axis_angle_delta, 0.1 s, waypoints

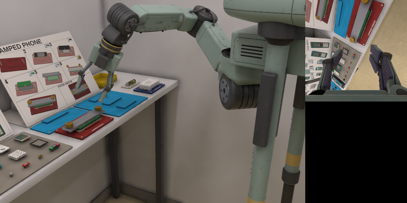R 632 205 988, 42 21 -88, -75 -47 -46, 70. Base. Camera -131 837 1332, 59 -72 -37, -78 -63 -2

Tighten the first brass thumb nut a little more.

position: -1.2 -0.7 0.7; rotation: 0.43 -0.90 0.08 4.2
base: 0.0 0.0 0.0
